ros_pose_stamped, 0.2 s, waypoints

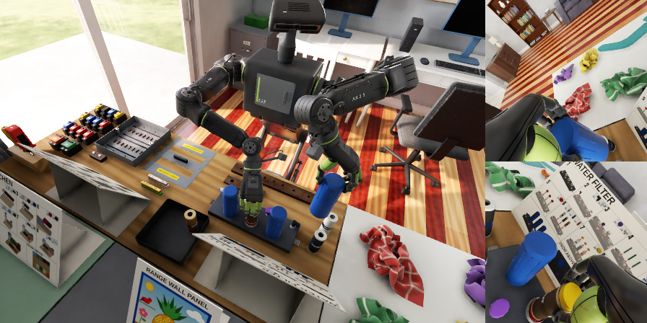R 489 115 148, 0 -1 -100, 88 48 0, 34, tips 15 22 124, 21 71 125, 4 71 125, -12 67 122, -27 69 109. L 489 320 400, 0 -1 -100, 18 -98 1, 51, tips 15 -15 124, 21 -81 125, 4 -82 126, -12 -75 122, -28 -77 109. Base. Camera 964 266 891, -63 -28 -72, -45 89 5
right_pose: {position: {x: 0.4891, y: 0.1147, z: 0.1481}, orientation: {x: 0.512, y: 0.859, z: -0.002, w: 0.002}}
right_gripper: {position: 0.0339}
right_thumb: {thumb_x: 0.0153, thumb_y: 0.0225, thumb_z: 0.1238}
right_index: {index_x: 0.0213, index_y: 0.0713, index_z: 0.1253}
right_middle: {middle_x: 0.0037, middle_y: 0.0715, middle_z: 0.1250}
right_ring: {ring_x: -0.0123, ring_y: 0.0671, ring_z: 0.1216}
right_little: {little_x: -0.0272, little_y: 0.0690, little_z: 0.1093}
left_pose: {position: {x: 0.4888, y: 0.3198, z: 0.4000}, orientation: {x: 0.996, y: 0.089, z: -0.001, w: 0.005}}
left_gripper: {position: 0.0514}
left_thumb: {thumb_x: 0.0147, thumb_y: -0.0150, thumb_z: 0.1244}
left_index: {index_x: 0.0213, index_y: -0.0806, index_z: 0.1253}
left_middle: {middle_x: 0.0043, middle_y: -0.0822, middle_z: 0.1255}
left_ring: {ring_x: -0.0120, ring_y: -0.0745, ring_z: 0.1217}
left_little: {little_x: -0.0276, little_y: -0.0772, little_z: 0.1093}
base: {forward: 0.0000, left: 0.0000, turn_left: 0.000}

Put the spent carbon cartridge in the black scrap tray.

right_pose: {position: {x: 0.4894, y: 0.1150, z: 0.1849}, orientation: {x: 0.512, y: 0.859, z: -0.002, w: 0.002}}
right_gripper: {position: 0.0183}
right_thumb: {thumb_x: 0.0191, thumb_y: 0.0575, thumb_z: 0.1111}
right_index: {index_x: 0.0203, index_y: 0.0493, index_z: 0.1183}
right_middle: {middle_x: 0.0047, middle_y: 0.0595, middle_z: 0.1210}
right_ring: {ring_x: -0.0123, ring_y: 0.0651, ring_z: 0.1216}
right_little: {little_x: -0.0272, little_y: 0.0670, little_z: 0.1093}
left_pose: {position: {x: 0.4884, y: 0.3196, z: 0.4008}, orientation: {x: 0.996, y: 0.089, z: 0.000, w: 0.005}}
left_gripper: {position: 0.0368}
left_thumb: {thumb_x: 0.0172, thumb_y: -0.0539, thumb_z: 0.1125}
left_index: {index_x: 0.0202, index_y: -0.0589, index_z: 0.1215}
left_middle: {middle_x: 0.0055, middle_y: -0.0679, middle_z: 0.1225}
left_ring: {ring_x: -0.0119, ring_y: -0.0715, ring_z: 0.1208}
left_little: {little_x: -0.0275, little_y: -0.0773, little_z: 0.1093}
base: {forward: 0.0000, left: -0.0001, turn_left: 0.000}
